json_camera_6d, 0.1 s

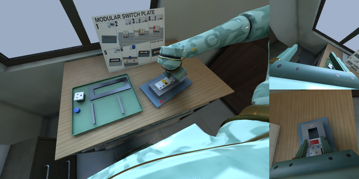R 219 -77 493, 45 19 87, 56 70 -44, 43. L -488 32 26, -48 -27 84, 78 -57 26, 110. Base. Head -23 57. Camera 1189, 0 -54 -84
{"right": {"position": [0.219, -0.077, 0.493], "rotation": [0.694, -0.687, -0.216, 0.558, 0.703, -0.441], "gripper": 0.043}, "left": {"position": [-0.488, 0.032, 0.026], "rotation": [-0.412, -0.773, -0.483, 0.777, -0.574, 0.256], "gripper": 0.110}, "base": [0.000, 0.000, 0.000], "head": [-0.398, 1.001]}

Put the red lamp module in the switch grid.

{"right": {"position": [0.219, -0.074, 0.499], "rotation": [0.695, -0.686, -0.213, 0.558, 0.703, -0.442], "gripper": 0.033}, "left": {"position": [-0.488, 0.032, 0.026], "rotation": [-0.411, -0.773, -0.484, 0.777, -0.574, 0.256], "gripper": 0.110}, "base": [0.000, 0.000, 0.000], "head": [-0.396, 1.000]}
